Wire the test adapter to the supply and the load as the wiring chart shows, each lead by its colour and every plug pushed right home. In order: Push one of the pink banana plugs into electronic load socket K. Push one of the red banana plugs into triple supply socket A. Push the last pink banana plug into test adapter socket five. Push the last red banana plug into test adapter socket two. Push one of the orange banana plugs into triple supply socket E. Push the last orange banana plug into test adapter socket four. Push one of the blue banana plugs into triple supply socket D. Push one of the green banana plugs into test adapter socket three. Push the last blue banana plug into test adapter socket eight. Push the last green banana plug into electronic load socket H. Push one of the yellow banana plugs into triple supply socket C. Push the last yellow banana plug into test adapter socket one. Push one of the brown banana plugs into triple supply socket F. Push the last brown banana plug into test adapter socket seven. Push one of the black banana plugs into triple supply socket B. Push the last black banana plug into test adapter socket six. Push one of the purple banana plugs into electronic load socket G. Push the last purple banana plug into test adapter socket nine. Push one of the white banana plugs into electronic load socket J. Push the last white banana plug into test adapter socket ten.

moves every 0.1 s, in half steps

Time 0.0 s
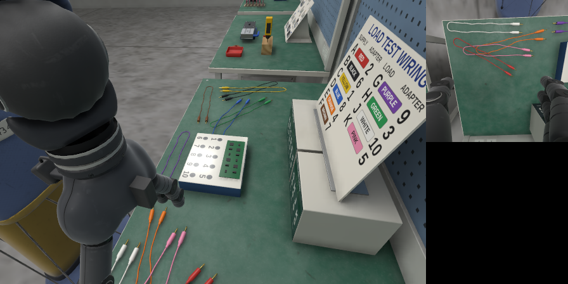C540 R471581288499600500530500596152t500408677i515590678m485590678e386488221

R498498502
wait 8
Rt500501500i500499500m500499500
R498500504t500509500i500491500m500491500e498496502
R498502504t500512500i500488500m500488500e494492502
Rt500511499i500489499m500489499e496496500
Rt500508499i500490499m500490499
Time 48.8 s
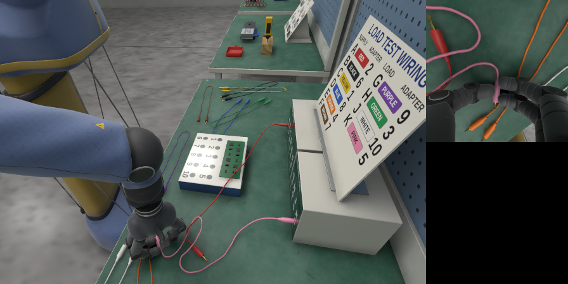C540 R455653324491600501413493452004t500485658i515511660m485513660e387501283

R496444514499508498500
R509426520496528498500
R526424520495550499500
R541434518495568499500
R551446516493580500500t500504498i500497498m500496498
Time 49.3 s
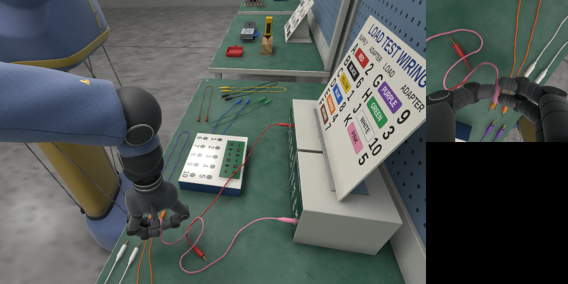C540 R460636328494600500401494484004t500485658i515511660m485513660e383498282

R556452516491586501500
R556452516489584502500t500505498i500496498m500495498e557494511
R555450514490586503500t500505497e561490513
R556446516491588505500t500506497i500495498m500494498e565492515
R556448516492590507500m500494497e566492517
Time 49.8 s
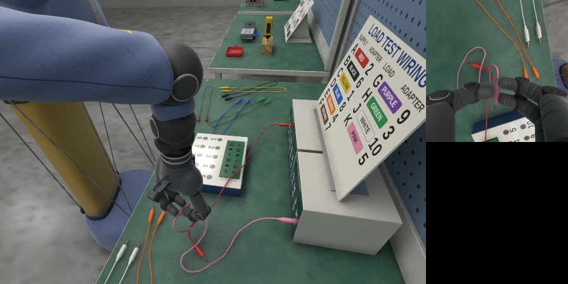C540 R475623332491600498421495561003t500486659i515511660m485512660e397496285

R557448515492590507500t500507496i500494497m500493497e564490518
R559446514493592509500e565490520
R560446516494592510500t500508495i500493496m500492496e566492522
R560448516497592511500e559490521
R559448514500592512500t500509495
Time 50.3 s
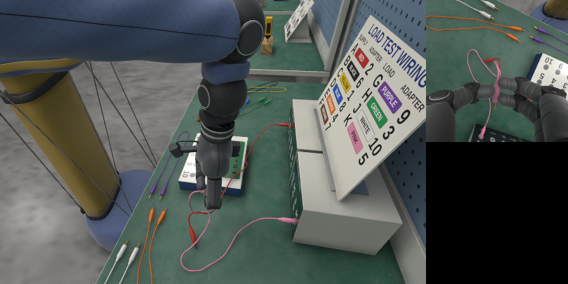C540 R492610335483598504497496600003t500486659i515510660m485512660e413493290

R558446512502594511500
R555448514502592511500t500510494i500492496m500491495e530484512
R553448515504592511500
R552446521510592513500
R543452526515590514500t500512493i500491495m500490495
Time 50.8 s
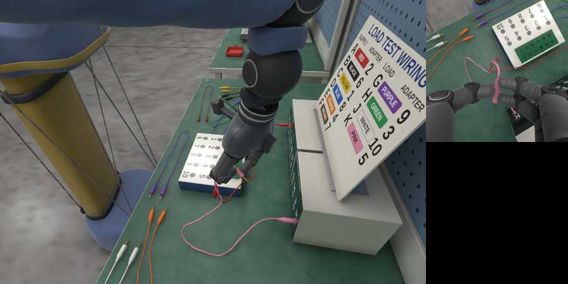C540 R508596340484596523575497566003t500486659i515510660m485512660e419490293

R537454532521590513500
R531458537527588510500e453512479
R520462542534584506500e423514471
R513464546537580499500
R506468550540576493500
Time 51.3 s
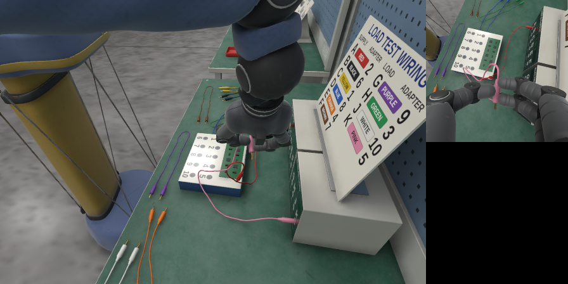C540 R516586351506585552600499491003t500486659i515510660m485512660e404494287

R502472555541576487500
R499470554540572481500
R500470556538570478500
R499472558533570474500
R499474558528568469500
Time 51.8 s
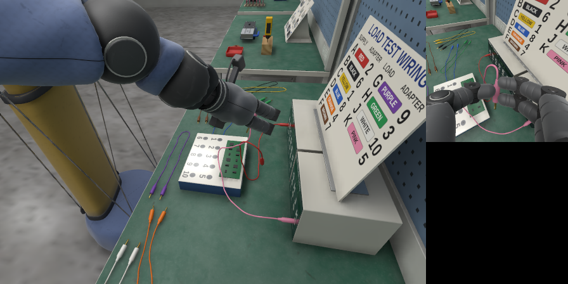C540 R519579365555563556572499430003t500486659i515510660m485512660e373496281

R497476555525566467500
R492484546520556470500
R487492538515548470500
R487496533511546471500
R478508527508540474500
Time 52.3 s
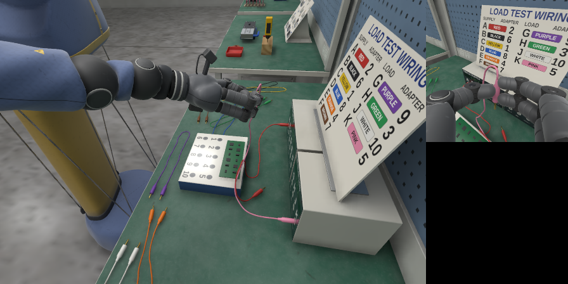C540 R519574376589537527529500404003t500486659i515510660m485512660e371499281

R465522516504532479500
R458532508503526482500e553550511
R457534506503526482500i500490494m500489494
R454538504501526481500
R442554497499524482500
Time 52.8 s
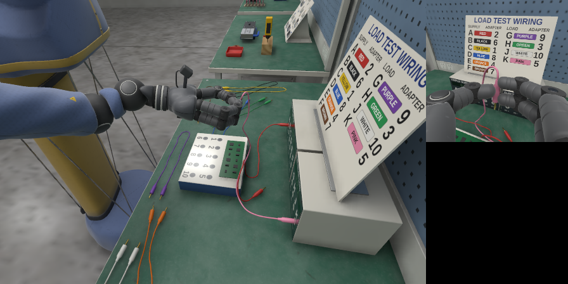C540 R510582377598521506506501400002t500486659i515510660m485512660e385514284

R434564490499522482500
R438560490497520483500
R455542494497516488500
R473526497
R482518501498508497500e500536512
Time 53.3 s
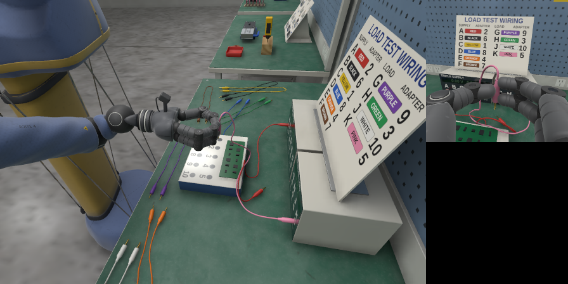C540 R498595375599511493493501400002t500486659i515510660m485512660e393533290

R484518500498508497500e483542510
R484516500500506496500e468544509
R482516501500504496500e463540508
R483516498498504497500e463536508
R483514498498506497500e463536508
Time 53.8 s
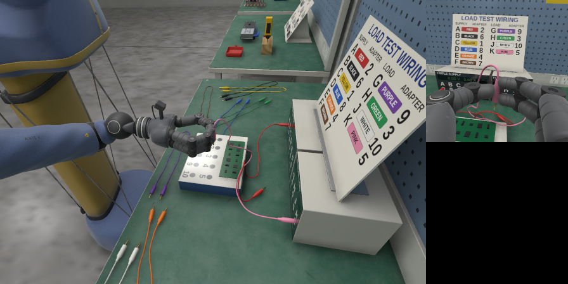C540 R494600374599508488488500401003t500486659i515510660m485512660e386545293

R484514500500506496500e463536508
R485516502500504496500e466532509
R484518500498504497500e468530509
R483542498498504497500e470540515
R484574500500504496500e471556526
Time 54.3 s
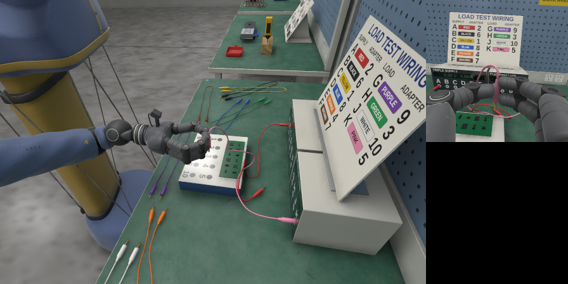C540 R491607373599504484484500401003t500486659i515510660m485512660e377556296

R488578500e470556527
R495562503e471542522
R498534504e481522511
hold
R498498501
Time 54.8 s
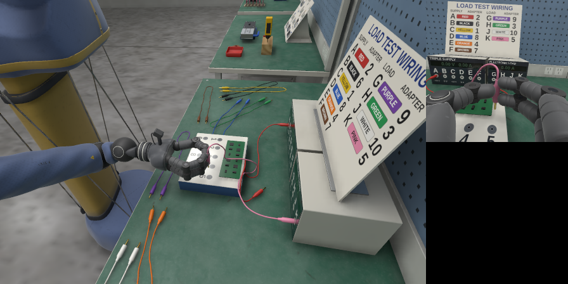C540 R489621373599503483483500401003t500486659i515510660m485512660e371566302

hold
hold
hold
R496520505e477518511
R493544509497502499500e457542525
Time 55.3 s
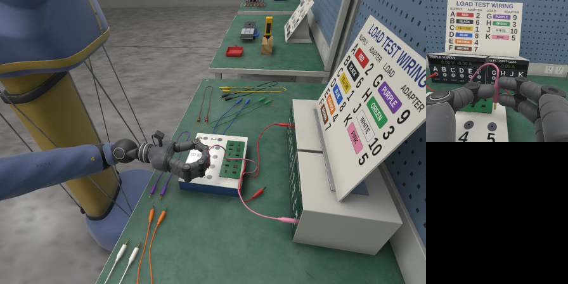C540 R489624373598503483483500401003t500486659i515510660m485512660e370567302

R492552510e457546530
R497544506499500498500e463536524
R499530503e472524516
R499518503e480514509
R500508500
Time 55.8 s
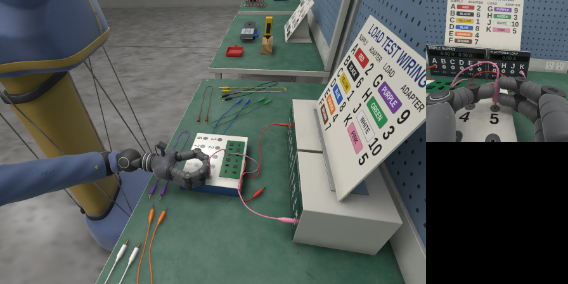C540 R489633374598502483483499402003t500486659i515510660m485512661e361577309

hold
hold
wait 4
R497498502
hold
hold
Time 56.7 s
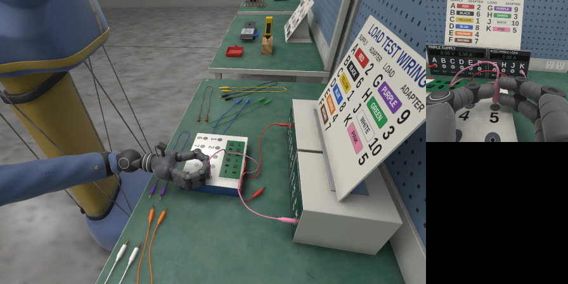C540 R489634374598502483483499402003t500486659i515510660m485512661e361577309

hold
R497502502e491502501
R497506502e482506506
R497510502e481508507
R497510502e482508508
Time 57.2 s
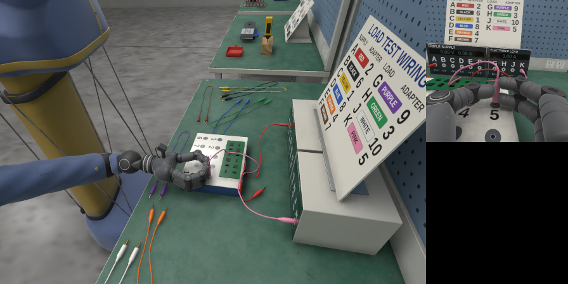C540 R489635374598502483483500402003t500486659i515510660m485512661e358579310

R497512502e482510508
R497512502e482508508
R497514502e480510509
R497514502e482510508
R497516502e488508507
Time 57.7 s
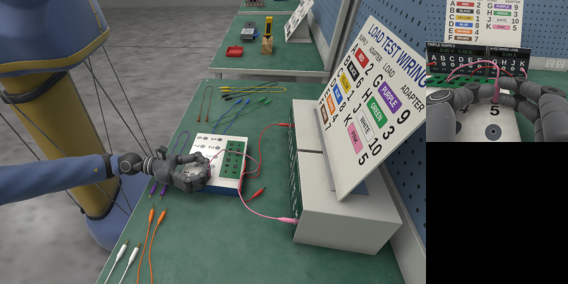C540 R489637374598501483483500402003t500486659i515510660m485512661e353581313

R497520502
R498498501
hold
hold
hold
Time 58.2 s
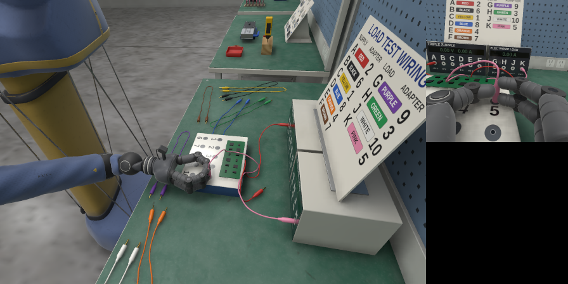C540 R489637374598502483483500402003t500486659i515510660m485512661e352581313

hold
hold
R497498502t500509495i500493496m500492496
Rt500503499i500498499m500498499
Rt500499500i500501500m500501500
Rt500497500i500503500m500502500
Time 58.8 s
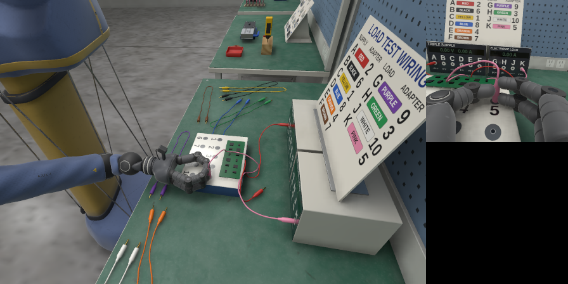C540 R489637374598502483483499402004t500485659i515510660m485512661e352581313

Rt500496500i500504500m500504500
Rt500495500i500506500m500505500
Ri500506500m500507500
hold
Rt500500499m500505499
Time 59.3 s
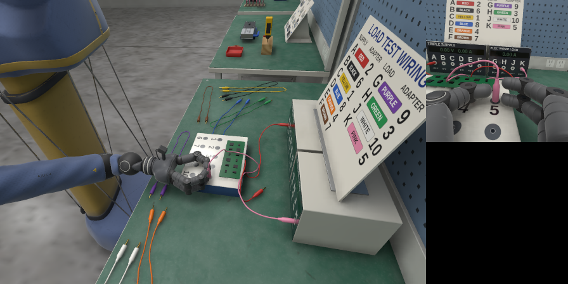C540 R489637374598502483483499402016t500480659i515517660m485518660e352581313

hold
hold
hold
R495498503t500499500i500501500
R475496505t500498500i500502500m500502501e477498500
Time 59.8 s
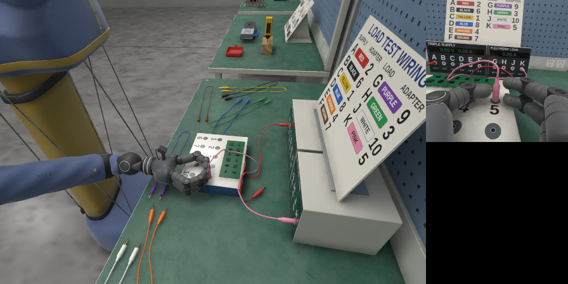C540 R488637374598502483483499402018t500480658i515519660m485521659e352581313

R455490510e453498502
R457470509e459488494
R469446507m500499500e480472482
R488414503500498500500e499452463
R499396503501496502500m500498500e521428444
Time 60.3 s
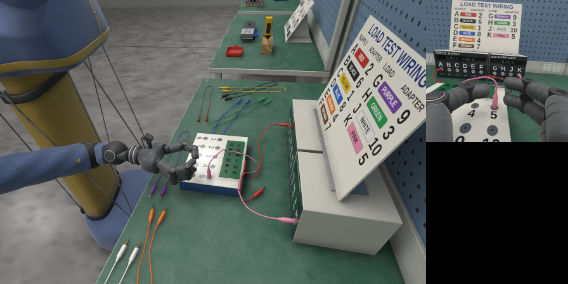C540 R480623375599503484484500401020t500478659i515520660m485522660e345576309

R509412499501486506500e538398427
R514438496501474509500e538368418
R514454496500468512500
R514462496500466512500
R517476497498462513500
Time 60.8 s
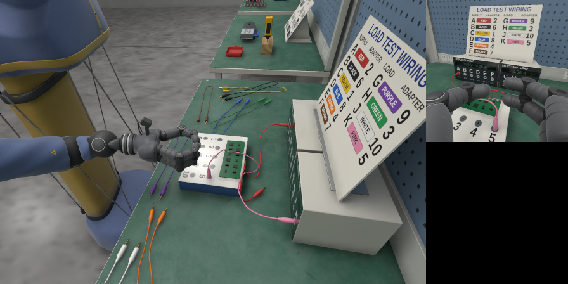C540 R484609375599513508508500400020t500478659i515520660m485520660e354544290

R519486496497458515500
R519490493496458516500
R520490495494454517500
R526488494491446519500
R533488492489440520500
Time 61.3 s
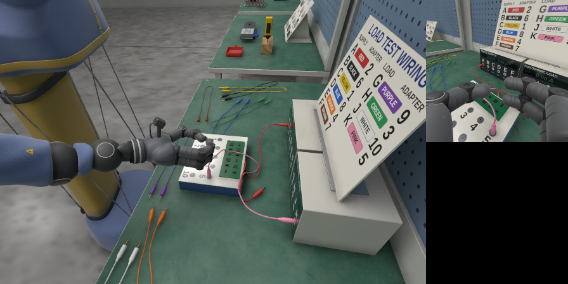C540 R491607375584528547549498413020t500478659i515520660m485520660e363509281

R532490491487440521500
R529492490486444520500
R527492491486450515500
R526494494485454514500
R525494495485456514500
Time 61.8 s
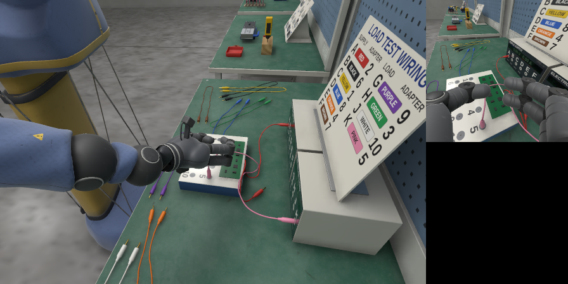C540 R498607374550545574583498445020t500478659i515520660m485520660e366502281

R524494498487462510500
R521494500488468507500
R519494501488470507500
R519494501487470505500
R519494501487468505500
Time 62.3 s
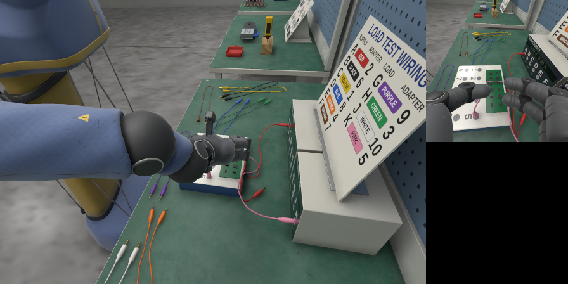C540 R502607373525556579596498471020t500478659i515520660m485520660e375518283

R518494503489468504500
R519496505489470504500
R519496505486468504500
R520494502485468502500
R521494504487468501500
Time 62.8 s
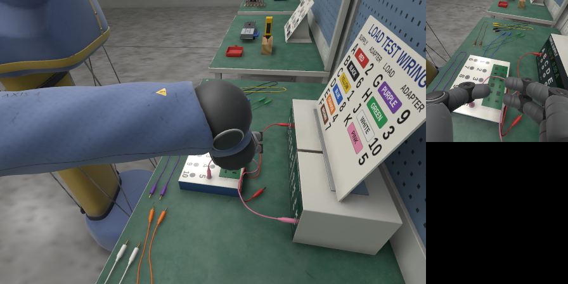C540 R507607372502564577600498499020t500478659i515520660m485520660e396529290

R519494505487468501500
R517494506487468501500
R515494505488472500500e583494530
R510496506490478499500e570478521
R509494504490480499500e561466517
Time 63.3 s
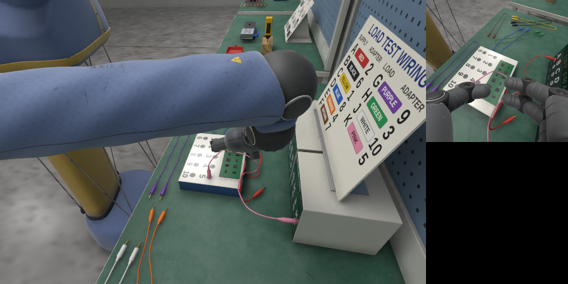C540 R511606373485571569597499523020t500478659i515520660m485520660e416529297

R509496504490480499500e561456517
R511496503492482498500e560452516
R511494503492482498500e557452518
R509496504492482498500e558452520
R509496504492482498500e554454522
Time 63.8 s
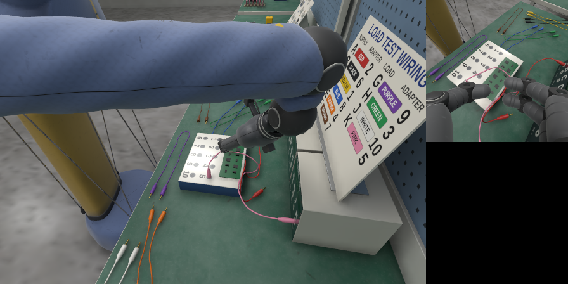C540 R514606373474575560592499540020t500478659i515520660m485520660e430516300

R508496502492482498500e551458524
R511496503491476496500e560452532
R515496503489468493500e570444540
R517496506488464491500e573442545
R517498506486464492500e571442551
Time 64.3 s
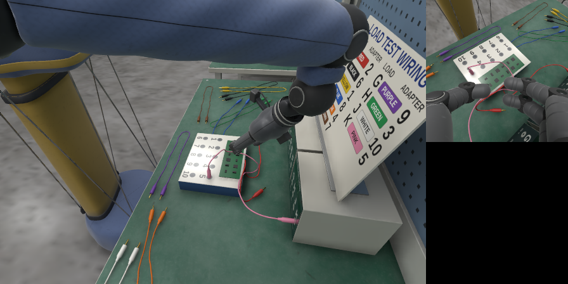C540 R517607372465582546578499563020t500478659i515520660m485520660e445502308

R516498504486464492500e568446553
R524500505484448484500e573446562
R531506505481426476500e577454568
R535512508482414469500e563458565
R532518507485410467500
